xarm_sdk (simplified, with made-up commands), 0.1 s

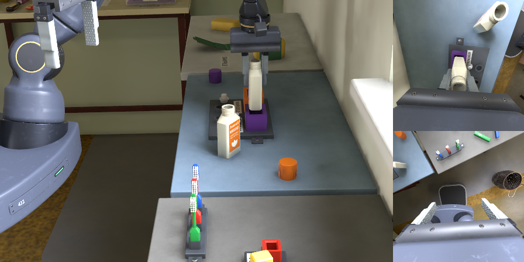R 376 -127 341, 0 0 -100, 0 -100 0, 110. L 534 368 127, 0 0 -100, -95 -32 0, 29. Camera 906 -938 625, -34 84 -42, 93 35 -4
right.set_servo_cartesian([375.8, -126.7, 340.7, 179.9, 0.1, 0.0])
right.set_gripper_position(850)
left.set_servo_cartesian([533.8, 368.0, 126.5, -179.9, 0.3, -71.2])
left.set_gripper_position(223)

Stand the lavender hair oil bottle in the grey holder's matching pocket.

right.set_servo_cartesian([376.0, -126.5, 340.7, 179.9, 0.1, 0.0])
left.set_servo_cartesian([534.8, 368.5, 117.6, -179.9, 0.3, -71.0])
left.set_gripper_position(187)
